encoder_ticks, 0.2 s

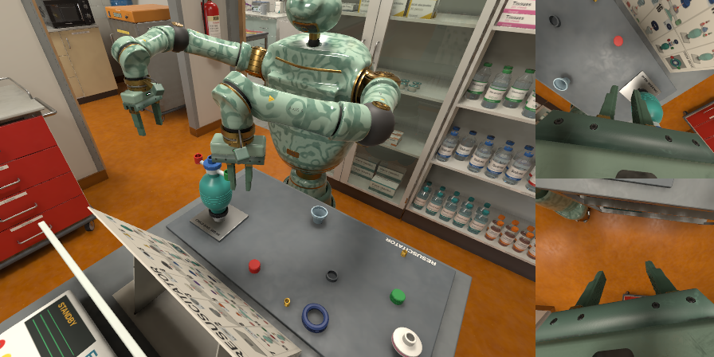R joints 124 42 -111 83 -106 108 -107, 557 -281 237, 0 0 -100, 95 33 0, 70. L joints 104 22 -79 72 137 -129 -48, 581 134 233, 0 0 -100, 58 -82 0, 24. Torso joints 288. Base. Camera 925 489 625, -62 -49 -61, -63 77 2
3459,2531,790,2987,840,3276,832,70,3229,2297,1149,2863,3601,577,1501,24,288,0,0,2048

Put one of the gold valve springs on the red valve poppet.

3459,2531,790,2987,840,3276,832,70,3183,2348,1170,2849,3545,587,1432,24,288,0,0,2048
